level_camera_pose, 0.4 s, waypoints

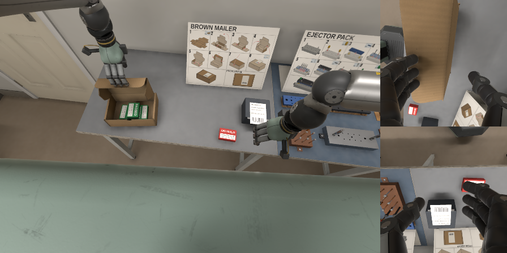R 290 621 235, 0 99 11, -100 -1 6, 61, tips 0 -40 145, 23 38 147, 0 38 147, -23 38 147. L -273 570 493, 0 100 -4, -1 4 100, 80, tips 0 50 145, 23 -47 147, 0 -48 147, -23 -48 146. Base. Head 3 66. Camera 820, 0 91 41, 100 0 0
R572655309500599511400499506061t500500500i500500500m500500500r500500500 L432642373500600496499504600080t500500500i500500500m500500500r500500500 B500500500 E500500

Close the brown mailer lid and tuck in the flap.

R573655309500599511400499506062 L432654358500599488499512599080t500501499i500499500 E499499
